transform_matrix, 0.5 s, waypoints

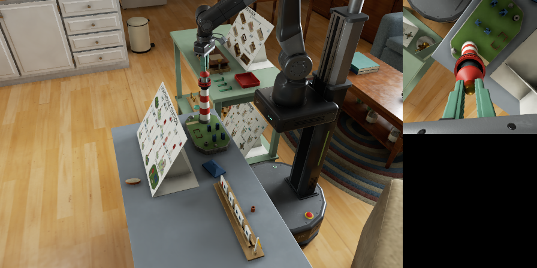R 406 -160 1064, 1 0 -100, 71 70 0, 14. Base. Camera 814 1058 1739, -24 -74 -63, -95 31 -1
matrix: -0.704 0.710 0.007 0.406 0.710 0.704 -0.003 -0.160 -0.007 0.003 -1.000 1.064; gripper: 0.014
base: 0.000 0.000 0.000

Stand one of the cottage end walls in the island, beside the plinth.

matrix: -0.704 0.710 0.006 0.407 0.710 0.704 -0.002 -0.160 -0.006 0.003 -1.000 1.075; gripper: 0.030
